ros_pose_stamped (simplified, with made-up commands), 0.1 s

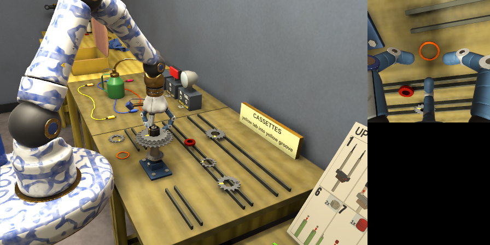R 440 199 51, -1 0 -100, 64 77 -1, 50, tips 0 -33 134, 28 16 134, -28 17 134. Base. Camera 75 -716 603, 41 78 -46, 89 -46 2
pose: {position: {x: 0.4401, y: 0.1992, z: 0.0513}, orientation: {x: -0.339, y: -0.941, z: 0.002, w: 0.002}}
gripper: {position: 0.0497}
thumb: {thumb_x: 0.0000, thumb_y: -0.0334, thumb_z: 0.1343}
index: {index_x: 0.0280, index_y: 0.0163, index_z: 0.1340}
middle: {middle_x: -0.0281, middle_y: 0.0167, middle_z: 0.1340}
base: {forward: 0.0000, left: 0.0000, turn_left: 0.000}

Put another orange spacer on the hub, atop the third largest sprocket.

pose: {position: {x: 0.4414, y: 0.2022, z: 0.0311}, orientation: {x: -0.341, y: -0.940, z: -0.002, w: 0.002}}
gripper: {position: 0.0500}
thumb: {thumb_x: 0.0000, thumb_y: -0.0335, thumb_z: 0.1343}
index: {index_x: 0.0284, index_y: 0.0164, index_z: 0.1342}
middle: {middle_x: -0.0284, middle_y: 0.0172, middle_z: 0.1341}
base: {forward: -0.0001, left: 0.0001, turn_left: 0.000}
